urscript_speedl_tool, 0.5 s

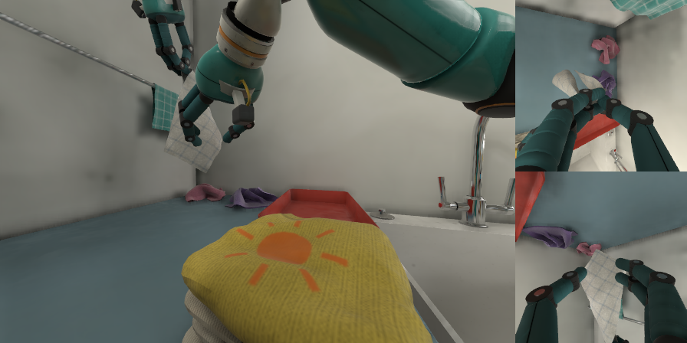R -81 -51 317, -42 54 73, -87 1 -50, 40, tips 0 -29 146, 12 28 147, -12 28 147. L -186 -233 436, 8 84 54, 40 -53 75, 0, tips 0 4 145, 12 -2 146, -12 -1 146. Base. Head -3 3. Camera 157, 0 5 100, 100 0 0

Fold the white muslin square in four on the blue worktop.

speedl(in_tool([0.000, 0.000, 0.000, 0.00, 0.00, 0.00]), a=5) # right
rq_move(173) # right
set_thumb([0.000, 0.000, 0.000]) # right
set_index([0.000, 0.000, 0.000]) # right
set_middle([0.000, 0.000, 0.000]) # right
speedl(in_tool([0.027, -0.012, -0.006, -0.02, 0.28, 0.30]), a=5) # left
rq_move(255) # left
set_thumb([0.000, 0.000, 0.000]) # left
set_index([0.000, 0.000, 0.000]) # left
set_middle([0.000, 0.000, 0.000]) # left
set_base([0.000, 0.000, 0.000])
set_head([0.00, 0.00])
